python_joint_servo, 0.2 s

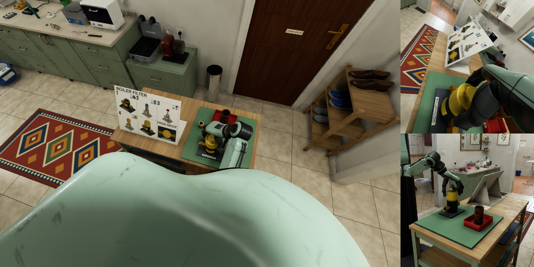R joints -20 1 113 33 -94 -56, 425 252 1019, 1 0 -100, 10 99 1, 84, tips 20 4 149, 30 108 150, 9 107 150, -13 48 80. Torso joints 837. Camera 80 43 1800, 37 32 -87, 65 -76 0
arm.servo_j([-0.346, 0.017, 1.966, 0.577, -1.644, -0.981])
arm.gripper.move(0.084)
arm.move_thumb(0.020, 0.004, 0.149)
arm.move_index(0.030, 0.108, 0.150)
arm.move_middle(0.009, 0.107, 0.150)
arm.move_ring(-0.013, 0.048, 0.080)
torso.move(0.837)

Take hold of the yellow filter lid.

arm.servo_j([-0.335, 0.117, 1.847, 0.664, -1.816, -1.241])
arm.move_ring(-0.013, 0.048, 0.079)
